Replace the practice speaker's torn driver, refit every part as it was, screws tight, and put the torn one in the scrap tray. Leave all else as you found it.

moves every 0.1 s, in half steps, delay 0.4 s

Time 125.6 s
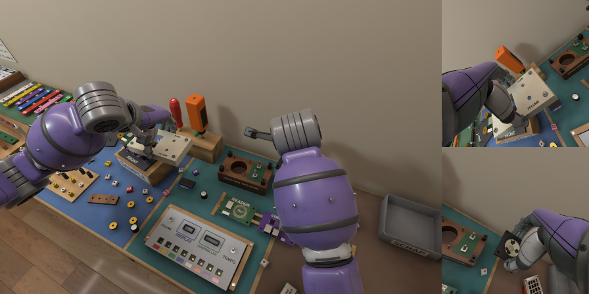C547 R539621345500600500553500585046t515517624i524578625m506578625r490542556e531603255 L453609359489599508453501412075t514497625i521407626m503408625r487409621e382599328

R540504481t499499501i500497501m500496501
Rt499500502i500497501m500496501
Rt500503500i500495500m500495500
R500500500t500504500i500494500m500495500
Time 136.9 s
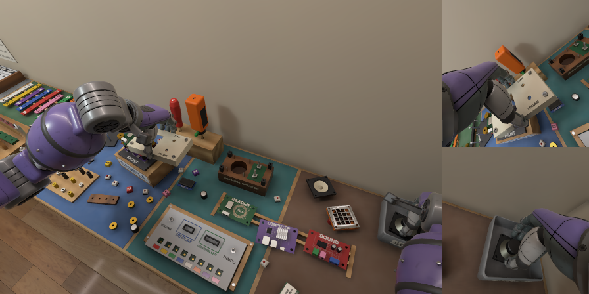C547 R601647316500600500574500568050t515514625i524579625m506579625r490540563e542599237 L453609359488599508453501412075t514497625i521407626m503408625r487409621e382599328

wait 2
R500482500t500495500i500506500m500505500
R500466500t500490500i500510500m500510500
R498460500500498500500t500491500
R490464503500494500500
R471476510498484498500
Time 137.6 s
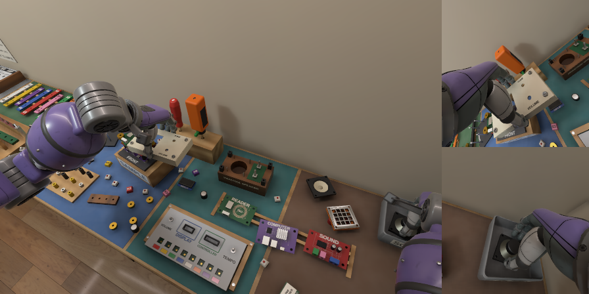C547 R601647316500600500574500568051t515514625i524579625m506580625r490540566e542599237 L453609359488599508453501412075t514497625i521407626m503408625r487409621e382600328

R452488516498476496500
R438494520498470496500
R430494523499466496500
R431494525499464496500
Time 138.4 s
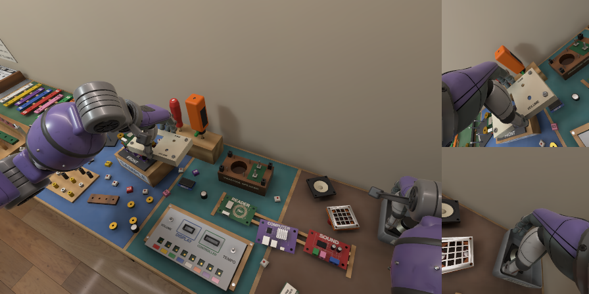C547 R586637321505600499553498585070t515504625i524589625m506589625r490540566e542600233 L453609359488599508453501412075t514497625i521407626m503408625r487409621e382599328

R441494544499464496500
R444494548499464496500
R446492549497466494500
R450492547497468494500
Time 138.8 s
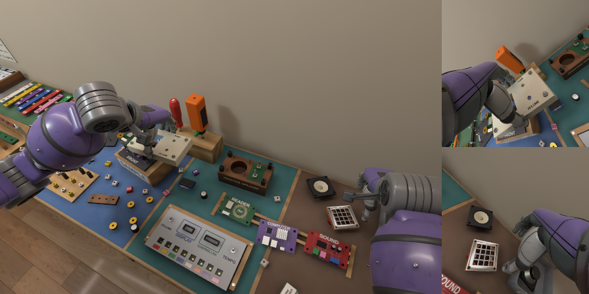C547 R572635328509600499528498596070t515504625i524589625m506589625r490540566e541600236 L453609359488599508453501412075t514497625i521407626m503408625r487409621e382599328

R453496542499470496500
R468506530500478498500
R482514518500488500500
R491512507500494500500
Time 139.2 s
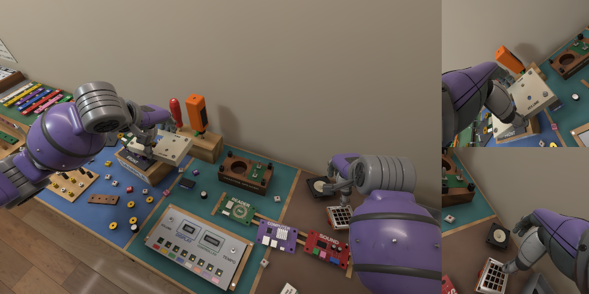C547 R559634339513599500501499600070t515504625i524589625m506589625r490540566e540599244 L453609359488599508453501412075t514497625i521407626m503408625r487409621e382599328

hold
hold
R502500500
R504502501500500502500
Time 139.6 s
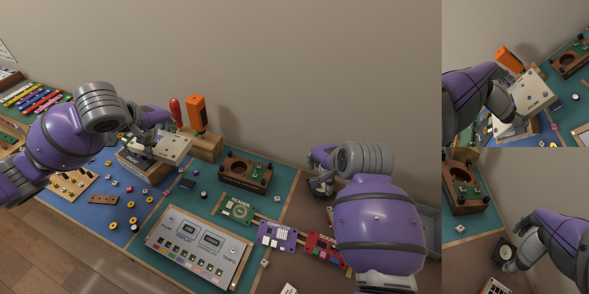C547 R553636344515599502487500599070t515504625i524589625m506589625r490540566e538599248 L453609359488599508453501412075t514497625i521407626m503408625r487409621e382599328

R513516504500500512500
R521530505497502521500
R519536506496502519500
R515534504500500514500
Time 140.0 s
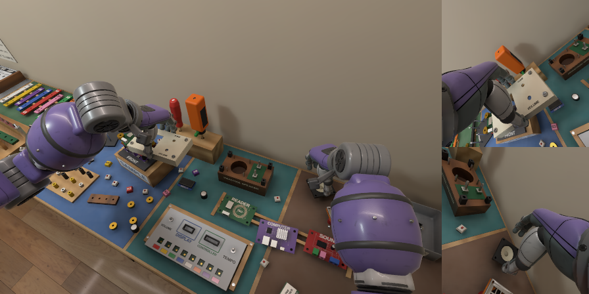C547 R553636344514599502486500599070t515504625i524589625m506589625r490540566e538599249 L453609359488599508453501412075t514497625i521407626m503408625r487409621e382599328

R506532501
R504530501
R502522502498502500500
hold
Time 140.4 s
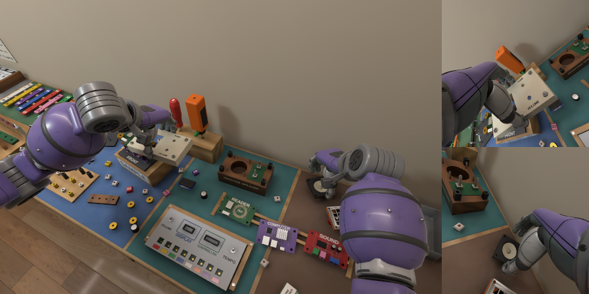C547 R556643345501600500487500599070t515504625i524589625m507589626r490540566e537598253 L453609359488599508453501412075t514497625i521407626m503408625r487409621e382599328

hold
Rt500502500i500497500m499497500
Rt500504500i500495500m499495500
Rt500504500i500494500m499495500
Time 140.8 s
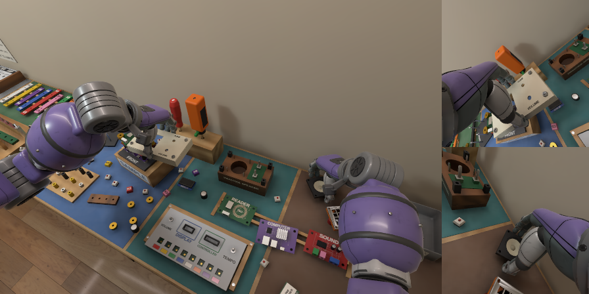C547 R557647345500600501487499599069t515504625i524589625m507588626r490540566e536599253 L453609359489599508453501412075t514497625i521407626m503408625r487409621e382599328

Rt500504500i500495500m499495500
Rt500504500i500495500m500495500
Rt500504500i500495500m500494500
Rt500499500i500499500m500500499
Rt500506500i499498500m500497499r500500499
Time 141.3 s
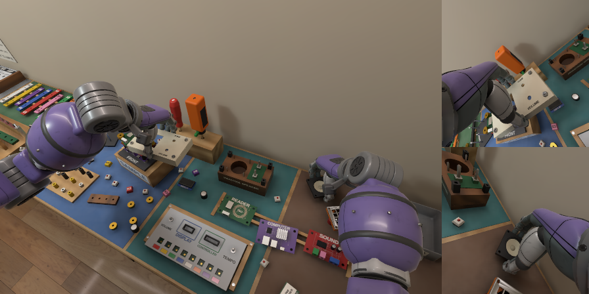C547 R557647346500600500487500599060t515508625i524583625m506583626r490540566e536599253 L453609359488599508453501412075t514497625i521407626m503408625r487409621e382599328

Rt500514499i499495499m500495498r500500497
Rt501520498i499492499m500492498
Rt501518498m500492498r500500497
Rt501519498i499490499m499490498r500500497
Rt501518498
Rr500500497
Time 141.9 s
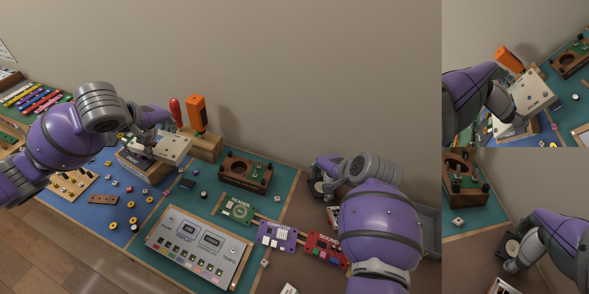C547 R557647346500600500487500599056t515510625i524580625m507580625r490540564e536599253 L453609359488599508453501412075t514497625i521407626m503408625r487409621e382599328

Rr500501497
R500498500
R498492498
R498484496r500501498
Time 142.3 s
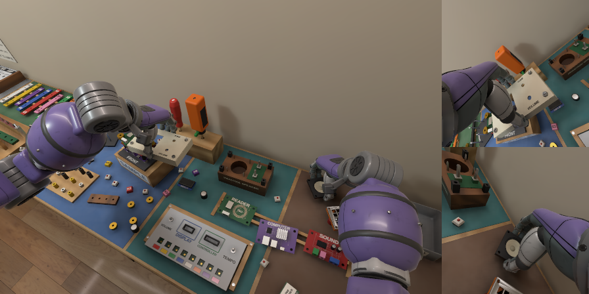C547 R557647346500600500487500599055t515510624i523580625m506580625r490540560e536599253 L453609359488599508453501412075t514497625i521407626m503408625r487409621e382599328

R495472491
R490464485
R480460486500502500500i500491499r500501499
R469458494500506500500
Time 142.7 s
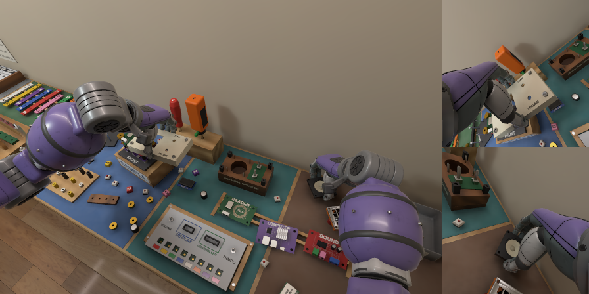C547 R557646345500600500487500599055t515510624i523580625m506580625r490541558e536599253 L453609359488599508453501412075t514497625i521407626m503408625r487409621e382599328

R450456502500514500500e503502490
R433452509500520502500
R421450514500522502500
R417452517498522500500
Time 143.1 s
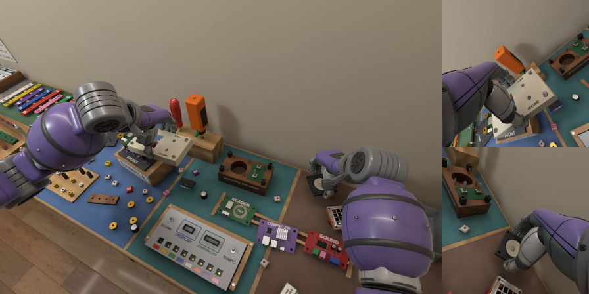C547 R552637343501600500489500599055t515510624i524580625m506580625r490543556e538599249 L453609359488599508453501412075t514497625i521407626m503408625r487409621e382599328

R414456523500526500500
R413464529500528500500
R412480537500528500500
R415492545500528500500
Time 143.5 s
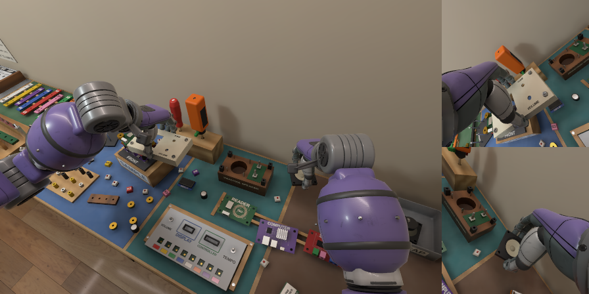C547 R536627345500600500505500600055t515510624i524580625m506580625r490543556e536601250 L453609359488599508453501412075t514497625i521407626m503408625r487409621e382599328

R420500551500528500500
R427508548500526500500
R439512540500522500500
R455514530500516500500
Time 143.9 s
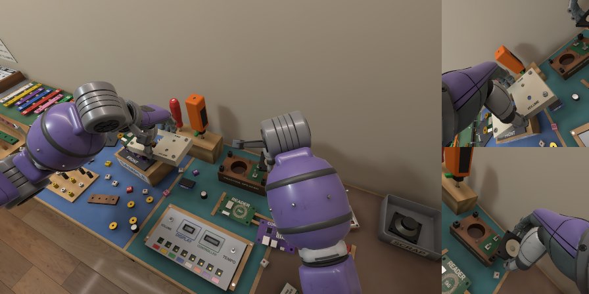C547 R517622353500600500527500596055t515510624i524580625m506580625r490543556e526603262 L453609359488599508453501412075t514497625i521407626m503408625r487409621e382599328

R476522517500508500500
R489528509500504500500
R496520502
hold
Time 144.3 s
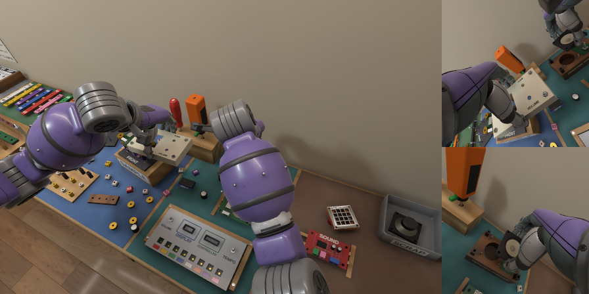C547 R504624362500600500543500590055t515510624i524580625m506580625r490543556e514603272 L453609359488599508453501412075t514497625i521407626m503408625r487409621e382599328

Rt500518498m500491499
R500500500
R500502500
R497512504502498502500
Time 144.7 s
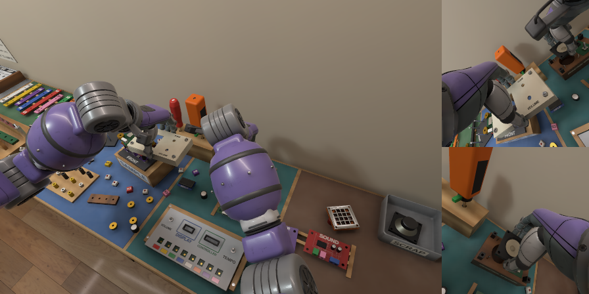C547 R502628363500600500544500590055t515510624i524580625m506580625r490543556e512604272 L453609359488599508453501412075t514497625i521407626m503408625r487409621e382599328

R495520507502496502500
R495524505
R498524502
R500526500
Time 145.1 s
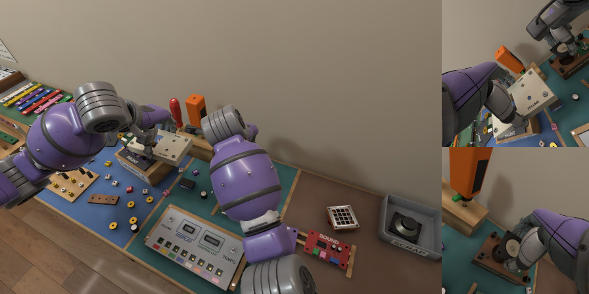C547 R502629363500600500544500590055t515510624i524580625m506580626r490543556e512604272 L453609359488599508453501412075t514497625i521407626m503408625r487409621e382599328

R500522500
R500514500
hold
hold
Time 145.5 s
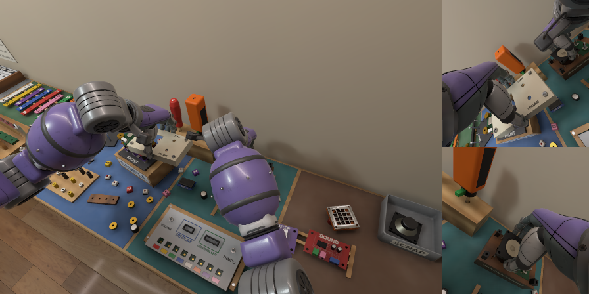C547 R502635364500600501543500590055t515510624i524580625m506580626r490543556e511606271 L453609359488599508453501412075t514497625i521407626m503408625r487409621e382599328

hold
R500500498
R500504498500498500500
R500506500
R500508500
R498510500
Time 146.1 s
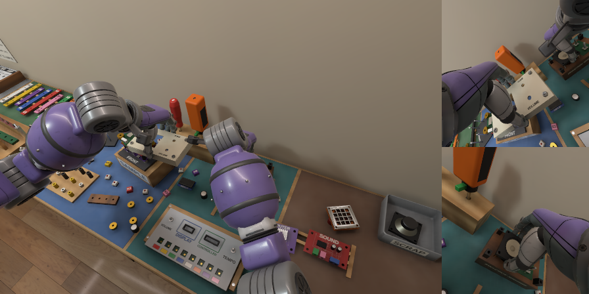C547 R502637364500600501543500590055t515510624i524580625m506580626r490543556e510607270 L453609359488599508453501412075t514497625i521407626m503408625r487409621e382599328

R500512500
R500512500
R500512500
R500508500
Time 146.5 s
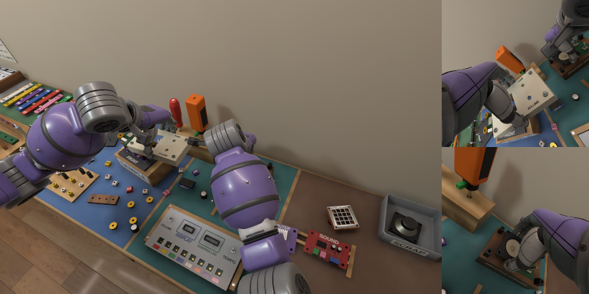C547 R502638364500600500542500591055t515510624i524580625m506580626r490543556e510607270 L453609359488599508453501412075t514497625i521407626m503408625r487409621e382599328

hold
hold
Rt501509500i500495500m500495499
R500498500t501500500i500499500m500499500
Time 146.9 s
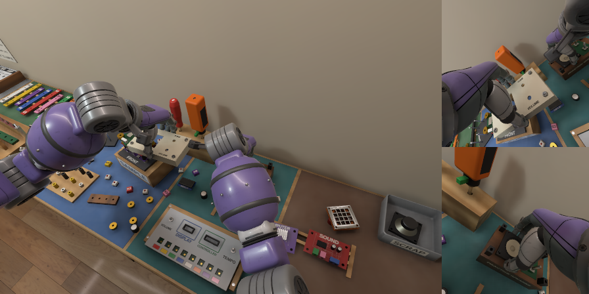C547 R502641364500600501542500591055t515510624i524580625m506580626r490543556e510608269 L453609359488599508453501412075t514497625i521407626m503408625r487409621e382599328

Rt500499500i500501500m500501500
Rt500499500i500502500m500502500
Rt499499500i500503500m500503500
Rt500498500i500503500m500503500
Rt500497500i500505500m500505500r500499504
